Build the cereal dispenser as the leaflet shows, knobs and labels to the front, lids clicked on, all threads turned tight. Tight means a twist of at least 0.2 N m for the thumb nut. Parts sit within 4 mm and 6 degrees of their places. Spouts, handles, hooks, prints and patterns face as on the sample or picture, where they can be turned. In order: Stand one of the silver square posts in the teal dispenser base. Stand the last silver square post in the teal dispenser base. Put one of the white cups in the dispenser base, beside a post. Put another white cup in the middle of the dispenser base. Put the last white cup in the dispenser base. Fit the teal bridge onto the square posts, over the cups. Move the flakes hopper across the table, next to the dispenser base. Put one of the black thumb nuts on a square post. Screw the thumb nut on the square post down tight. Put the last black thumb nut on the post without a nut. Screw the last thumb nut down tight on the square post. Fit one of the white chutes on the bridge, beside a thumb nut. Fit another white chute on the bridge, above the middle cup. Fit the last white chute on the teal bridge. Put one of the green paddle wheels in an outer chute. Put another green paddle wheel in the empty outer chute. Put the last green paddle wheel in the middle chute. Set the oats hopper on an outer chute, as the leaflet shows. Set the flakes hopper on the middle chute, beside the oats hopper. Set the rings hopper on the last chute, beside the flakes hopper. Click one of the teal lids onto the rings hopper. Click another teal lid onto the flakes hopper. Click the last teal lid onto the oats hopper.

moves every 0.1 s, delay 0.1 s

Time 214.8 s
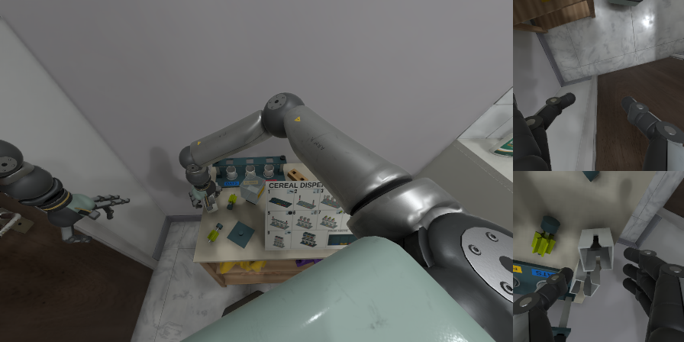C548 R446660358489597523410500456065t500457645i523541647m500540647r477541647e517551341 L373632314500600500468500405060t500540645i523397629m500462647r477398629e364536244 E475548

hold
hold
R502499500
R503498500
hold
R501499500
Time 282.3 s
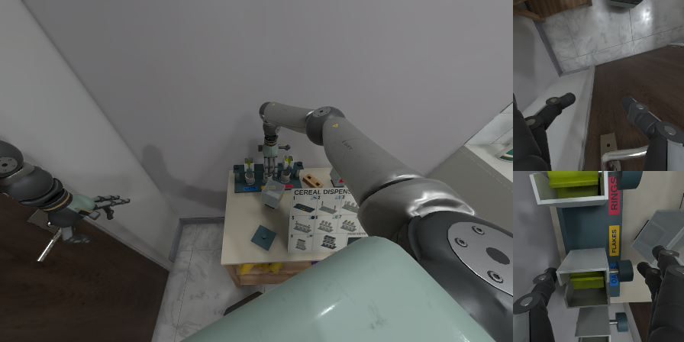C548 R518662409500600498507498400115t500433647i523575646m500565649r477575646e546562346 L373632314500600500468500405060t500540645i523397629m500462647r477398629e364536244 E475548

Rt500494499
hold
Rm500501500
R501498498
R501491498
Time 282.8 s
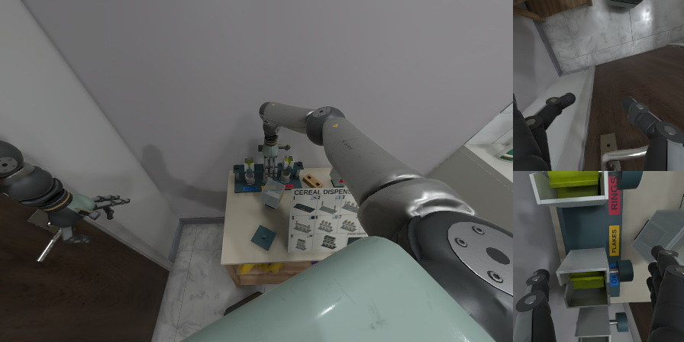C548 R518662409500600498507498400126t500424645i523574646m500574647r477574646e546562346 L373632314500600500468500405060t500540645i523397629m500462647r477398629e364536244 E475548

R503484497
R515481496500503499500
R529481495501506499500t500502500i500497500m500498500r500498500
R542486496501509499500t500506500i500494500m500495500r500494500
R552493499501511498500t500509500i500491500m500492500r500491500
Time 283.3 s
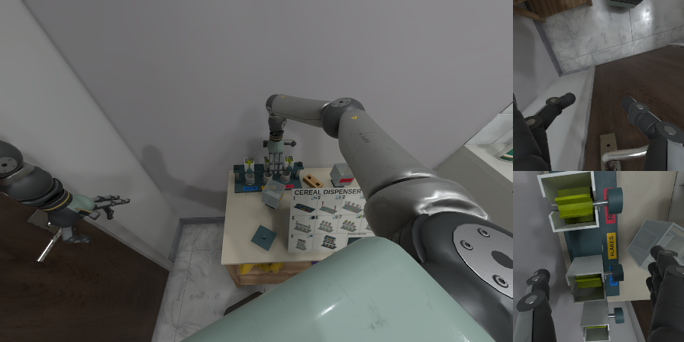C548 R526653408501600500501499400126t500425646i523572647m500573647r477573647e556557347 L373632314500600500468500405060t500540645i523397629m500462647r477398629e364536244 E475548

R556497500501512498500t500510499i500495500m500490500r500490500
R555497501501512498500i500495500m500496500r500496500
R555497500501512498500t500501499i500496500m500496500r500497500
R554496500501511498500t500500499
R554496500502511498500t500501500
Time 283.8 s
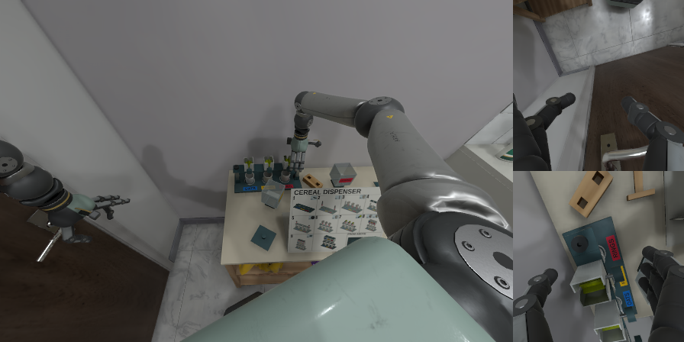C548 R555652409505600501479502402110t500435645i523563647m500563647r477563647e575555344 L373632314500600500468500405060t500540645i523397629m500462647r477398629e364536244 E475548

R554497499502511498500t500502501i500498500r500499500
R555497497502512498500t500501500i500499500
R554497495502512498500t500502500
R554497492502512499500t500506501i500497500m500498500r500497500e523497489
R554498489502512499500t500501500i500501500m500500499r500500499
